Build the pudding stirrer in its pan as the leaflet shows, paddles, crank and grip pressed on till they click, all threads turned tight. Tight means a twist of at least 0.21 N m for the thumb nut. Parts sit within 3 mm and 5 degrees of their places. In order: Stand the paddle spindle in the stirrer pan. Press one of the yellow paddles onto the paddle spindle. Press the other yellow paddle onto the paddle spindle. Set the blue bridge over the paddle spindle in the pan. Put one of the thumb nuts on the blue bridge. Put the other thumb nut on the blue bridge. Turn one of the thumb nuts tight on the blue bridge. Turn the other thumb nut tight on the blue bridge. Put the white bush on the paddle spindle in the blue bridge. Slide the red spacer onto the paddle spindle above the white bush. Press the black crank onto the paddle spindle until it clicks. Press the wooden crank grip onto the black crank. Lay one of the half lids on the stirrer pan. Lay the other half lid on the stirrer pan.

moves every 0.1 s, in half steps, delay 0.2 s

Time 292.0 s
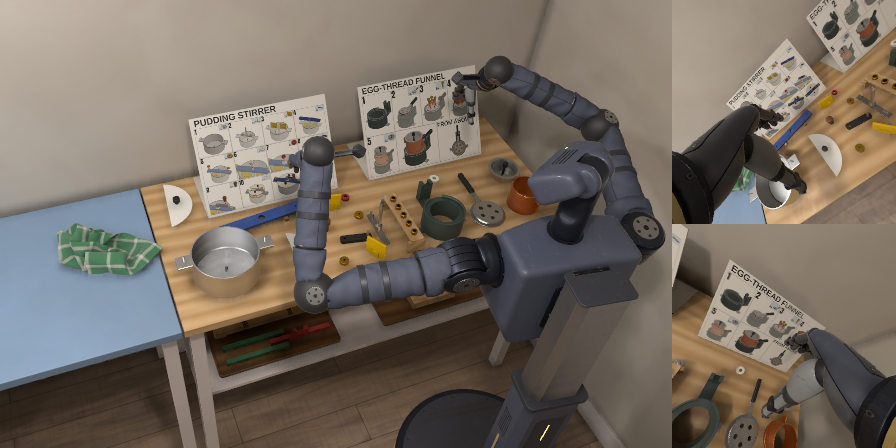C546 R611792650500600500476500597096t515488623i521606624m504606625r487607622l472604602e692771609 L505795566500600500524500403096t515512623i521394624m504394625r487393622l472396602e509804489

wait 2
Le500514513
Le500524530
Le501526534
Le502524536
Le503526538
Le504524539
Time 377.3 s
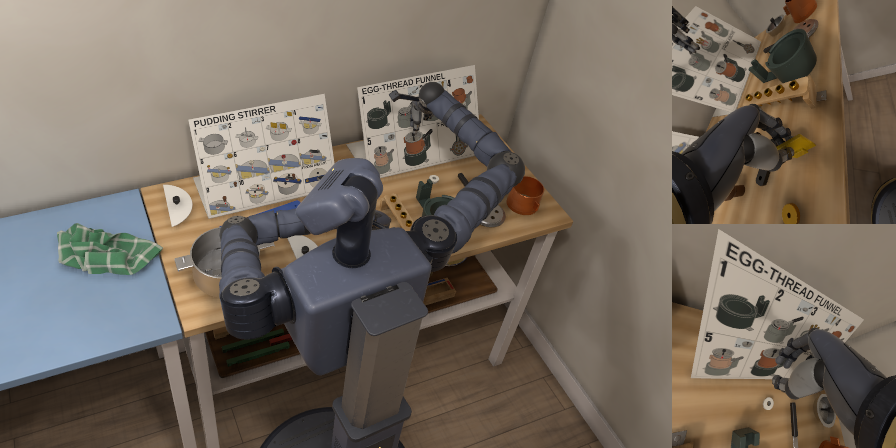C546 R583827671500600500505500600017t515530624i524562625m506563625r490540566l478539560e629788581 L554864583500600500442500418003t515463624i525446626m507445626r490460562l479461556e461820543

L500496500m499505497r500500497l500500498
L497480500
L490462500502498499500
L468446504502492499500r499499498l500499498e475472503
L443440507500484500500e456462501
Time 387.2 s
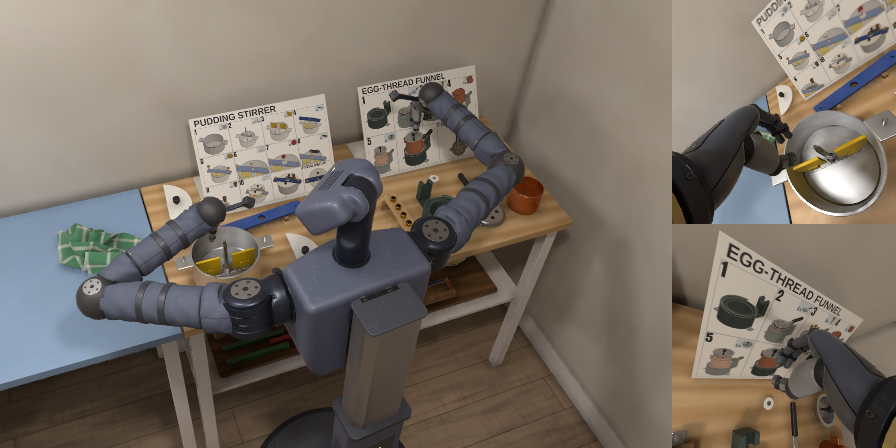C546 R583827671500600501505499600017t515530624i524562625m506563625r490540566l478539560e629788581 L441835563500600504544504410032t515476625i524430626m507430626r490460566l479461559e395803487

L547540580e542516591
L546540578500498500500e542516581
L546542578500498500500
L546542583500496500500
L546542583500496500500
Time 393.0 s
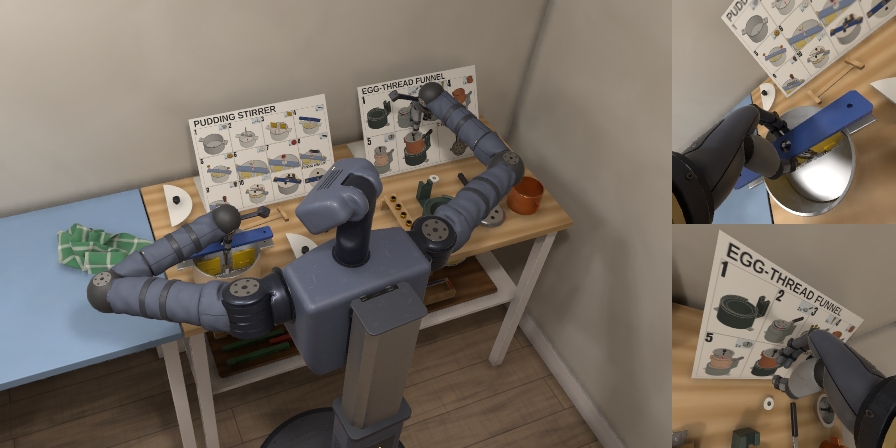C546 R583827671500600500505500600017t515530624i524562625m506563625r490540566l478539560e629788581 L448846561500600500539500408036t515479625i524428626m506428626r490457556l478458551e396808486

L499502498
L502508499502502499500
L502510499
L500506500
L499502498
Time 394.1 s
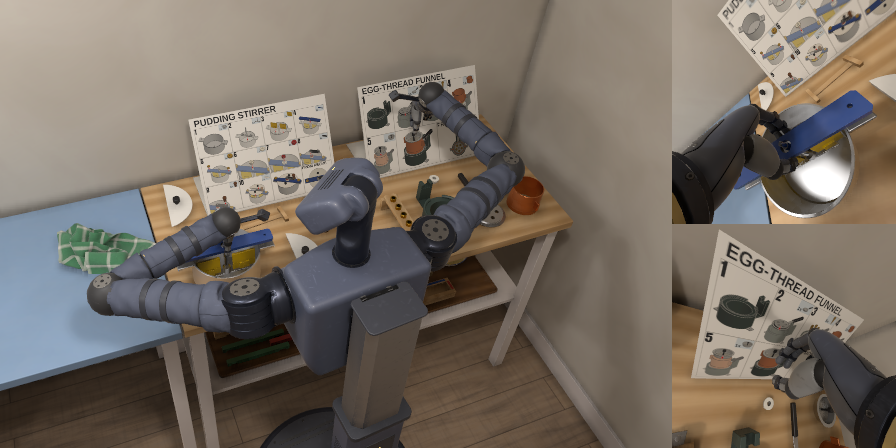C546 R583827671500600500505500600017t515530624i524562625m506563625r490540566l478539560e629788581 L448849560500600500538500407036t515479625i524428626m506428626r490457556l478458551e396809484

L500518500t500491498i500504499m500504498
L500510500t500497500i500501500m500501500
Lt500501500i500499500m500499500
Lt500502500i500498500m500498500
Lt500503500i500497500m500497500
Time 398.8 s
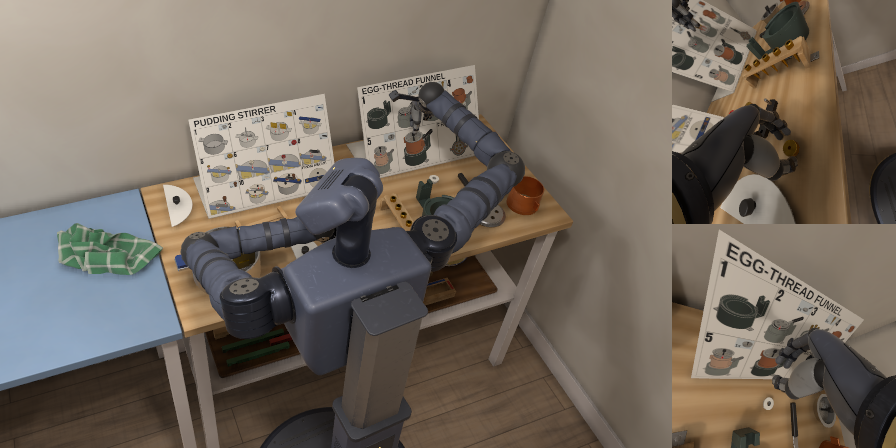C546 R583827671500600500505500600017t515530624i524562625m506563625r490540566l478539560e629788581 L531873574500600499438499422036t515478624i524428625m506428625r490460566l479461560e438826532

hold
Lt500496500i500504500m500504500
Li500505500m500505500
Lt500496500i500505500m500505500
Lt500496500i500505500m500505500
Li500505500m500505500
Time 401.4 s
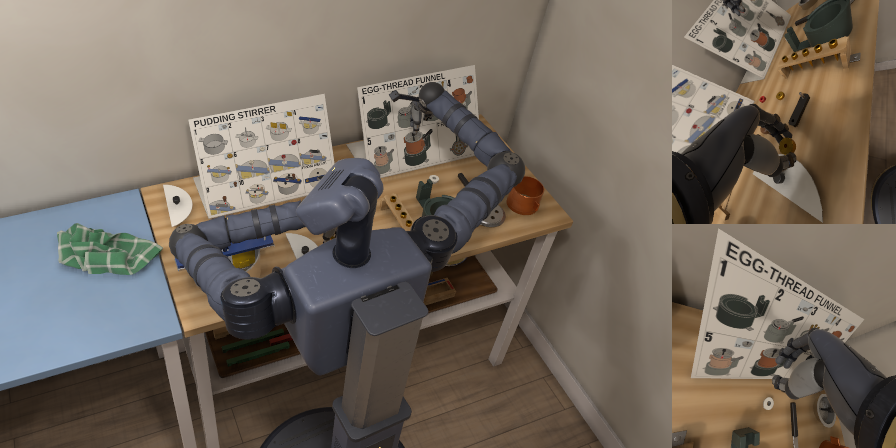C546 R583827671500600500505500600017t515530624i524562625m506563625r490540566l478539560e629788581 L516854578501600500465500406021t515472624i524436625m506436625r490458556l478458551e428816530

L403472507498444501500
L404472499501444502500e468482477
L402472493501446502500e465480473
L402472486498446501500e467482472
L403474480498446501500e469482471
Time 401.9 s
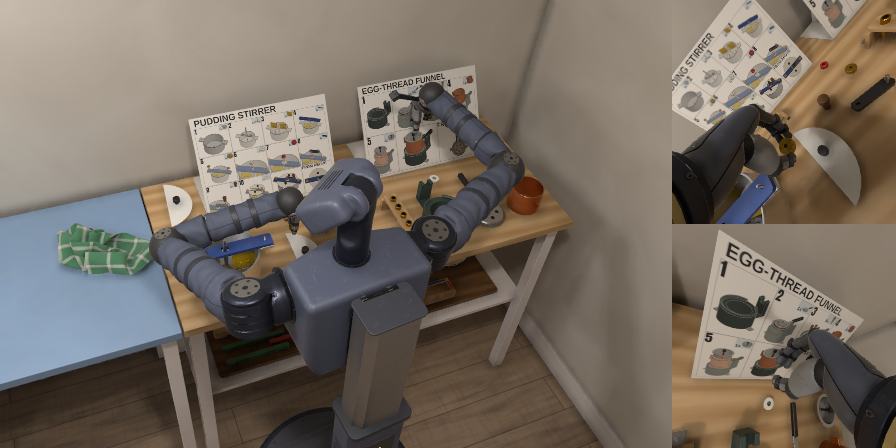C546 R583827671500600500505500600017t515530624i524562625m506563625r490540566l478539560e629788581 L489846580501600501518500402021t515472624i524436625m506436625r490457556l478458551e418812523

L405474473498448501500e461458467
L406474468498448501500e455432463
L408474464498450501500e455424456
Re498496501 L410474460498452501500e461420451
Re498498501 L411476454498452501500e465420446
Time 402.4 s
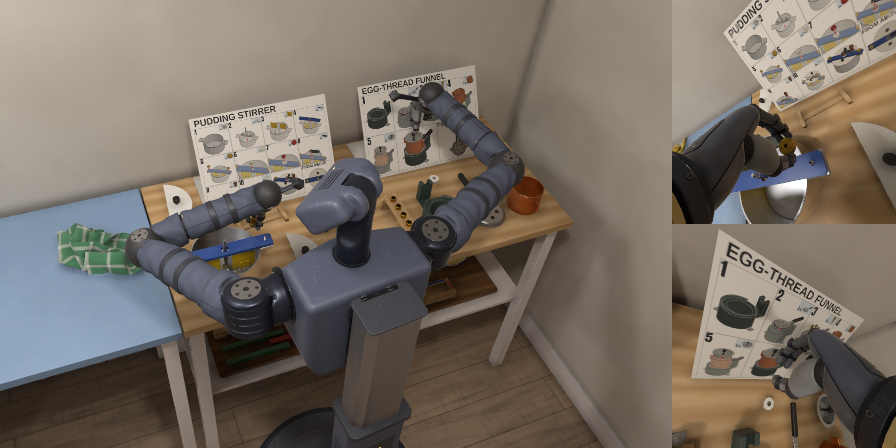C546 R583827671500600500505500600017t515530624i524562625m506563625r490540566l478539560e629788581 L462839573501600500564500423021t515472624i524436625m506436625r490457556l478458551e407799513

L413476450498452501500e467426439
L415476449498454501500e476428438
L416480448498456501500e481434434
L421496447500458500500e482454432
L427514449500462500500e486480441
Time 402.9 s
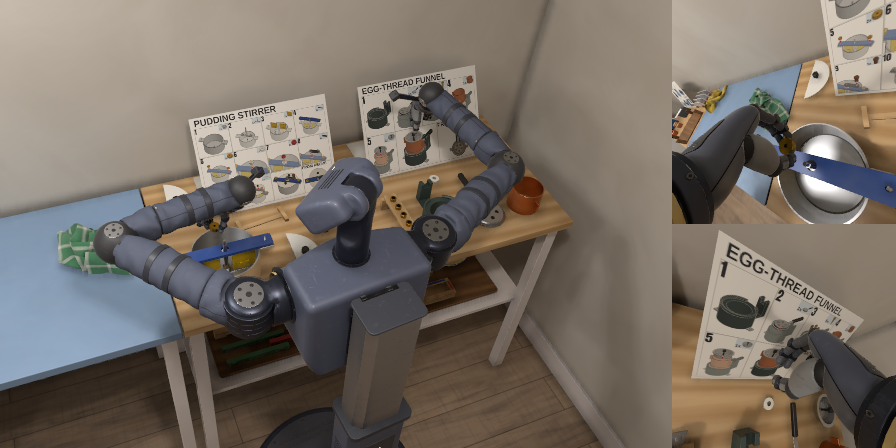C546 R583827671500600500505500600017t515530624i524562625m506563625r490540566l478539560e629788581 L438832560500600500591500459021t515472624i524436625m506436625r490457556l478458551e399779495

L447536462497472500500
L469552478497482500500
L484552492
L493542498
L499522498501498502500
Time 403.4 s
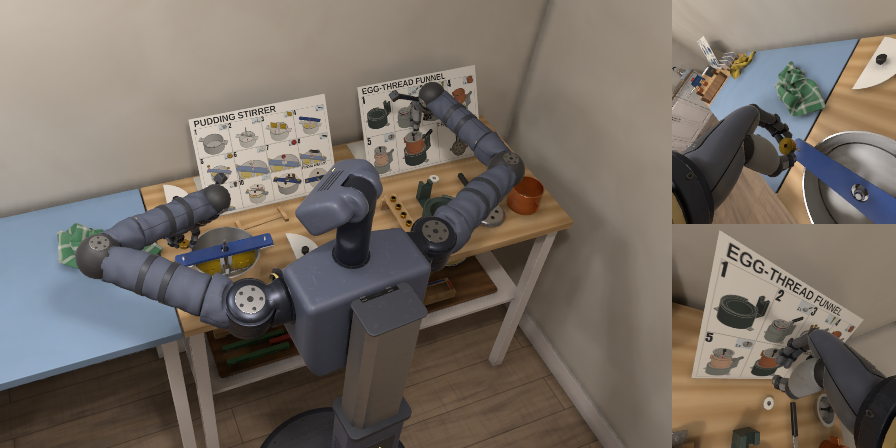C546 R583827671500600500505500600017t515530624i524562625m506563625r490540566l478539560e629788581 L423841550501600500599499485021t515472624i524436625m506436625r490457556l478458551e395781486

hold
L502500499500500500500
hold
hold
L499502498
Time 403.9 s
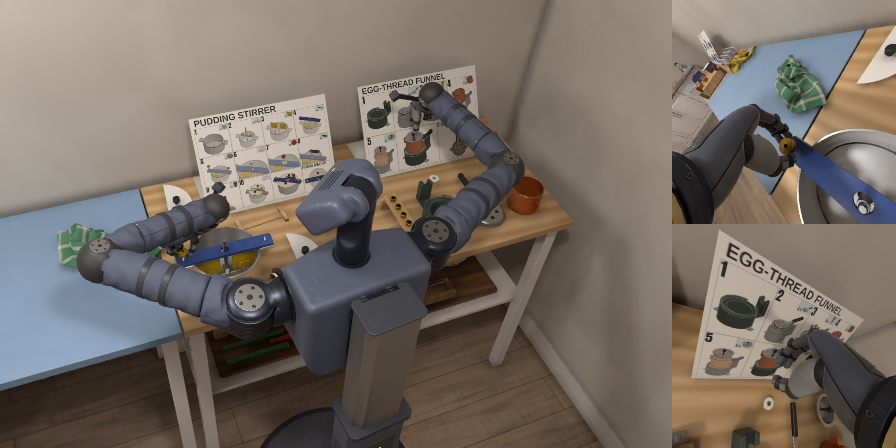C546 R583827671500600500505500600017t515530624i524562625m506563625r490540566l478539560e629788581 L422845550501600500599499486021t515472624i524436625m506436625r490457556l478458551e395782486

L499508498500502500500
L500510497
L499508498
L500504500
hold
hold
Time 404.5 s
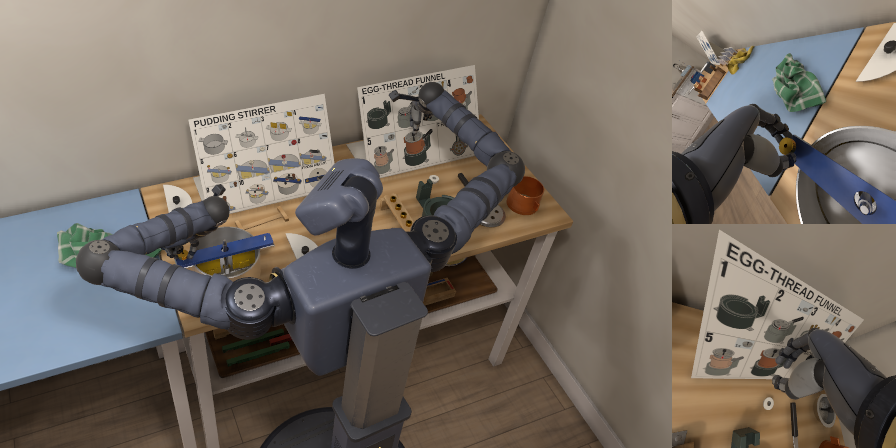C546 R583827671500600500505500600017t515530624i524562625m506563625r490540566l478539560e629788581 L422847549501600500599499485021t515472624i524436625m506436625r490457556l478458551e395783486

hold
R490500487500494500500t500492500i500509500m500508500
R480504473500490500500t500491500i500510500m500509500
R465520456500484500500
R453538440500476500500
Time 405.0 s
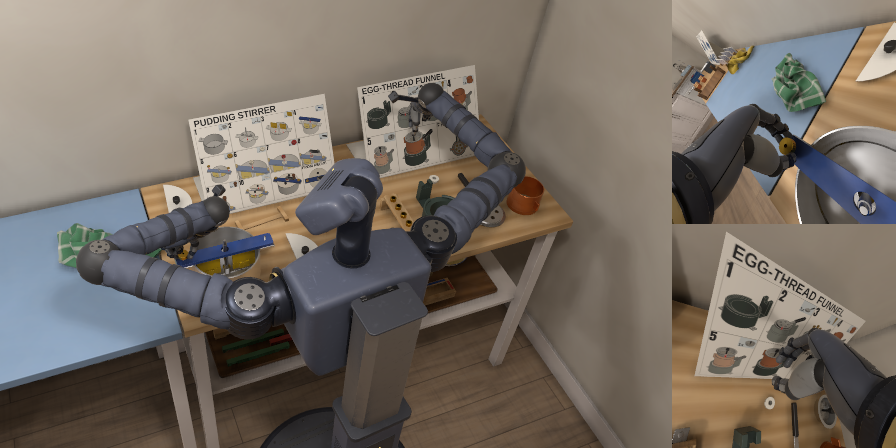C546 R581828668500600500501500600029t515525625i524569625m506569625r490540566l478539560e630788580 L422847550501600500599499485021t515472624i524436625m506436625r490457556l478458551e395783486

R447550432499472498500
R443552430500472500500
R445552429498472501500 Li500504499
R445552429498472501500e510506490
R444552427498472501500e506504495
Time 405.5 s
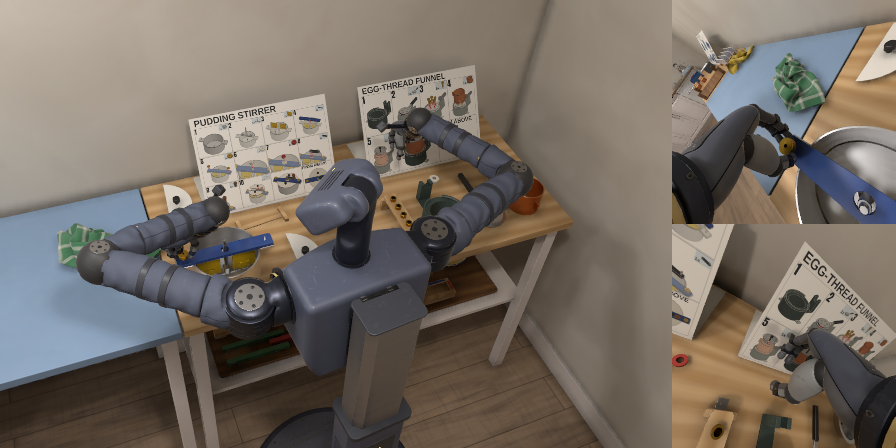C546 R566840650500600501476500597036t515522624i524572625m506572625r490540566l478539560e635792575 L422847550501600500599499485021t515472624i524436625m506436625r490457556l478458551e395783486

R442552429498470501500e503504500
R445554429500470500500
R445552429500472500500
R446550431498474501500
R450546440498476501500
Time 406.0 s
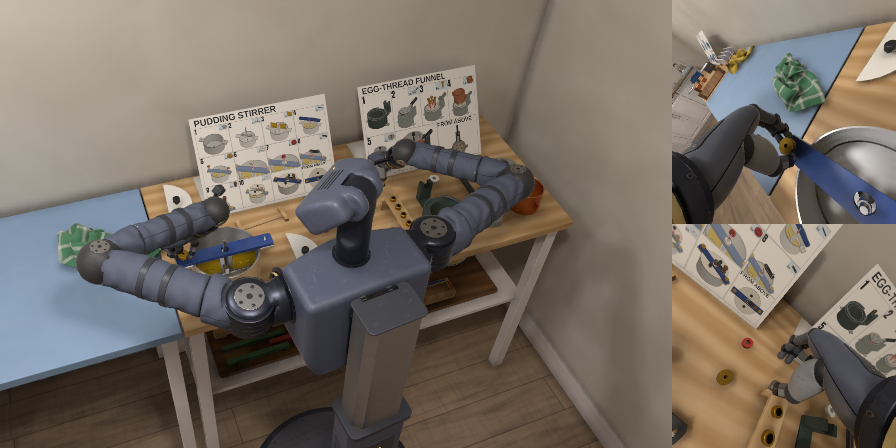C546 R550855630500600501450500587036t515522624i524572625m506572625r490540566l478539560e635794575 L422847550501600500599499485021t515472624i524436625m506436625r490457556l478458551e395783486

R466542458500482500500
R483536478500490500500
R494520492
hold
hold
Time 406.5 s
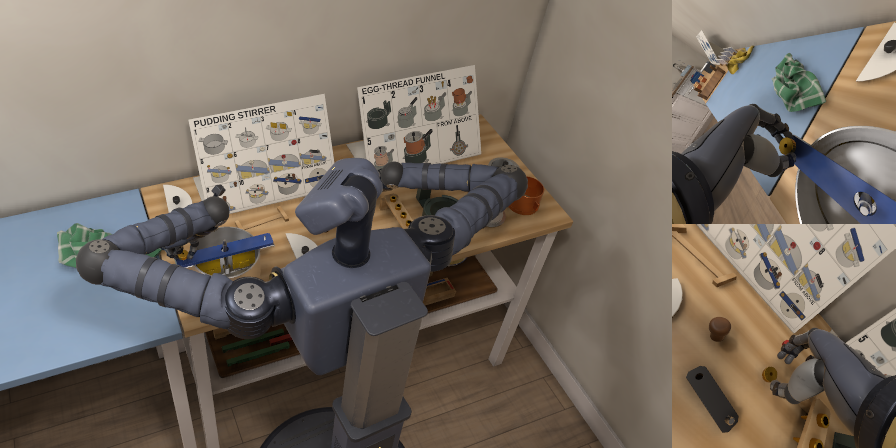C546 R542865620500600500439500579036t515522624i524572625m506572625r490540566l478539560e632797578 L422847550501600500599499485021t515472624i524436625m506436625r490457556l478458551e395783486

hold
hold
R501518502
R503536500
R503540500
R501534502
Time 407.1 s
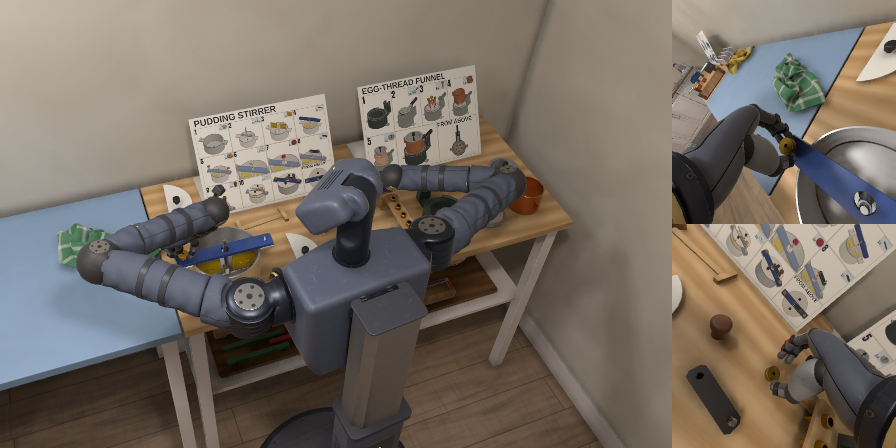C546 R542869620500600500439500579036t515522624i524572625m506572625r490540566l478539560e632798578 L422847549501600500599499485021t515472624i524436625m506436625r490457556l478458551e395783486

R500522500
hold
hold
Rt500505500i500497500m500496500
Rt500506500i500496500m500495500
Ri500496500m500495500
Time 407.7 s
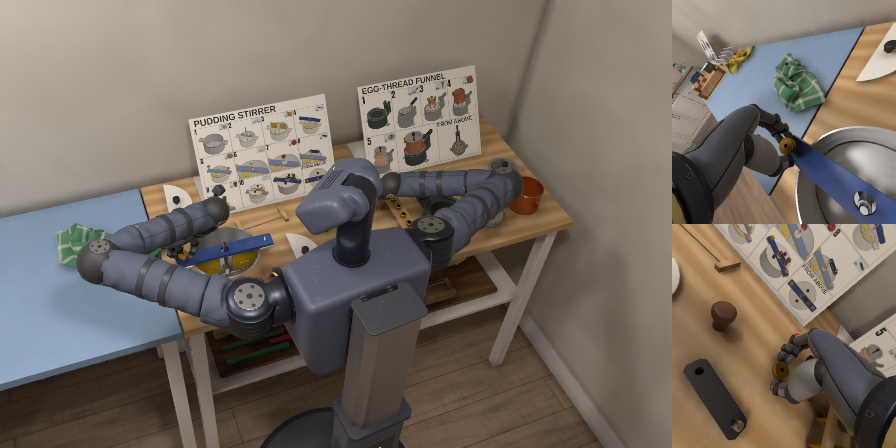C546 R542874620500600500439500579036t515522624i524572625m506572625r490540566l478539560e631800579 L422847549501600500599499485021t515472624i524436625m506436625r490457556l478458551e395783486

Rt500505500i500496500m500495500
Rt500504500i500496500m500495500
Rt500504500i500496500m500495500
Rt500499500i500498500m500501500
Rt500505499m500498499
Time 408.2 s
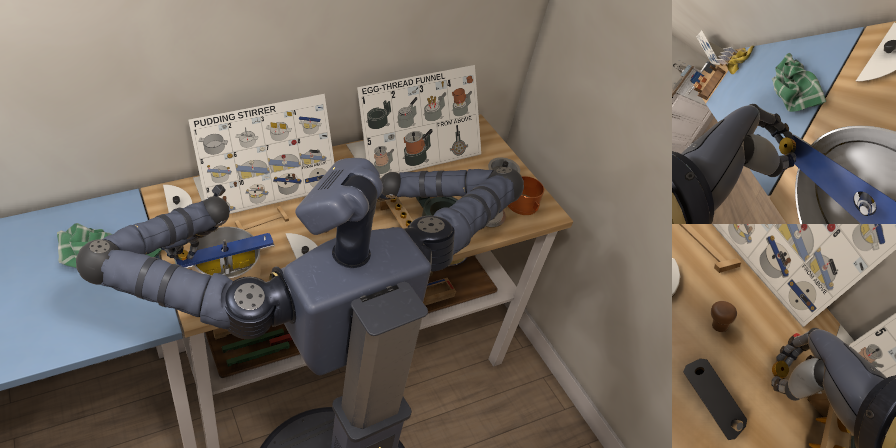C546 R542874620500600500439500579023t515528625i524566625m506565626r490540566l478539560e631799579 L422847550501600500599499485021t515472624i524436625m506436625r490457556l478458551e395783486

Rt500510497i499498499m500496498r500500497l501501498
hold
Rt500508498i499497499r500500497l501500497
Rr500500497l500500498
Ri500496499r500500497l500500498
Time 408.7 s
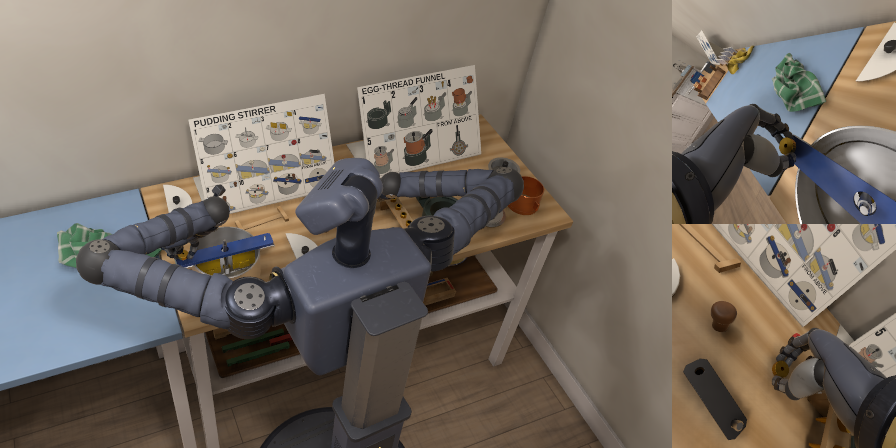C546 R542874620500600500439500579021t515530624i523567625m506565625r490540563l479540558e631800579 L422847550501600500599499485021t515472624i524436625m506436625r490457556l478458551e395783486

Rm500495498r500500497l500500498
hold
R500496500t500508498r500501497l500501498
R496482498500498500500l501501498
R486464495500494500500l500501498
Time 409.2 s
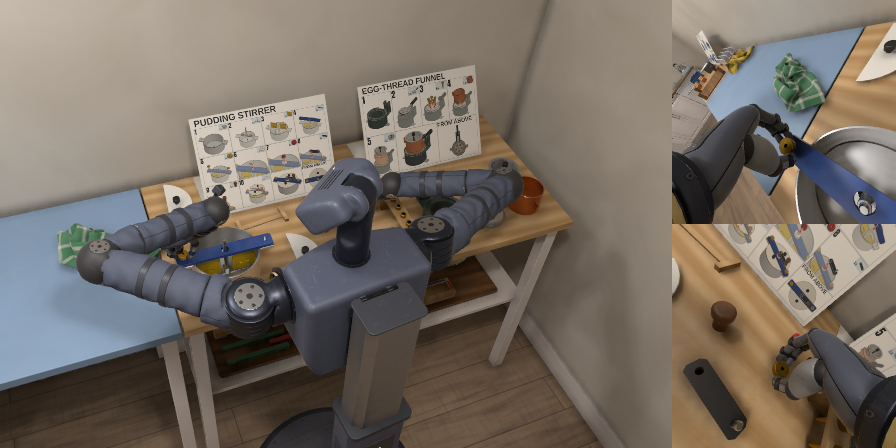C546 R542874620500600500439500579021t515529624i524566625m507565625r490540560l479539555e631799579 L422847550501600500599499485021t515472624i524436625m506436625r490457556l478458551e395783486

R463456487500482500500i499496499r499501498l500501498e488480514
R436454478500468500500t501509498e470482527
R419458471500458500500
R414464464500454500500m499495498r500502499l500501499
R413466460500454500500
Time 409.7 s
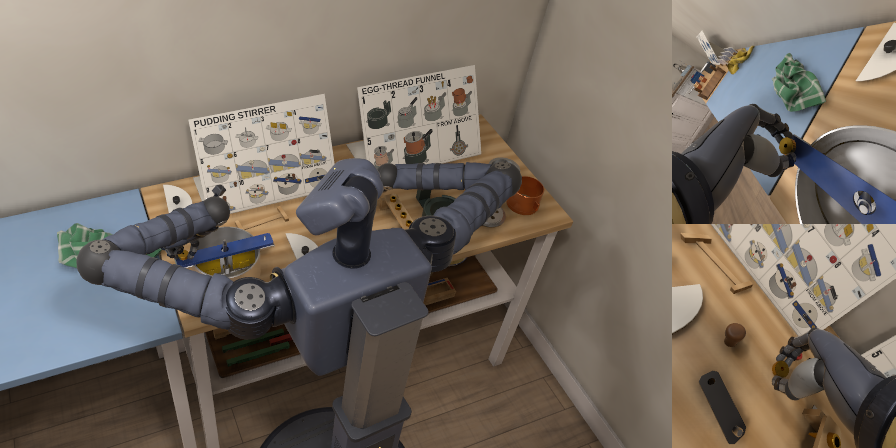C546 R532864617500600500426500567021t516529624i524566625m507565625r490542556l478541552e625796584 L422847549500600500599500485021t515472624i524436625m506436625r490457556l478458551e395783486

R415464456500454500500 Lt502490497
R419464451500454500500e439480535
R421464447498454501500t500510497i500495499
R423466443498454501500
R426466440500454500500
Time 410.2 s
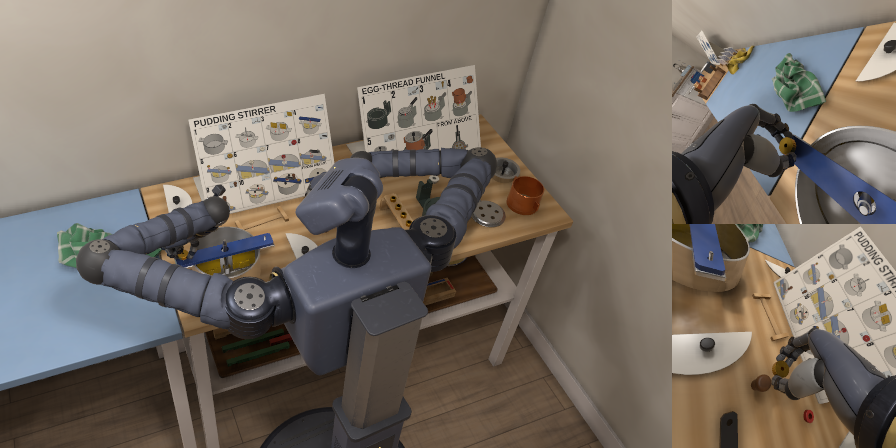C546 R508854605500600500404500528021t516529624i524566625m506565625r490543556l478542551e609792593 L422847550501600500599500485021t516472624i524436625m506436625r490457556l478458551e395783486

R429466438500454500500
R433466433498456501500e429486518
R435468429500456503500
R436468428501456502500
R443476430500460500500
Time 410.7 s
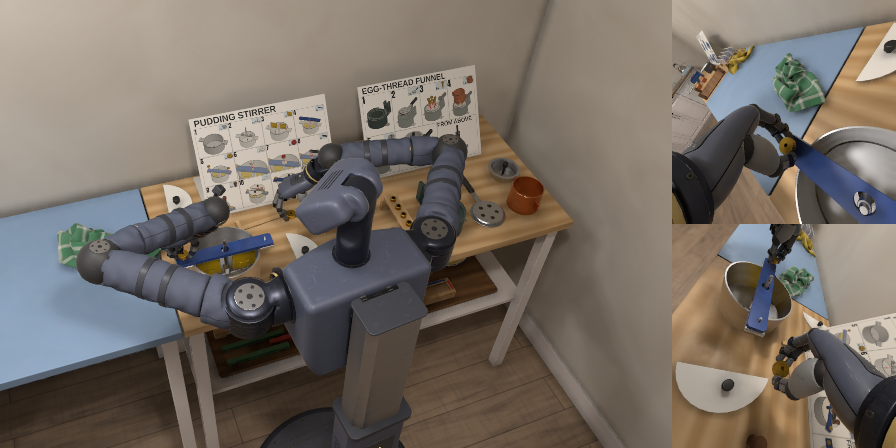C546 R488845587500600500401500484020t516530624i524566625m506565625r490543556l478542551e588789599 L422847550501600500599500485021t516472624i524436625m506436625r490457556l478458551e395784486

R450488435500464500500
R468510457498476501500
R487524482498490501500
R499520496e496506501
hold
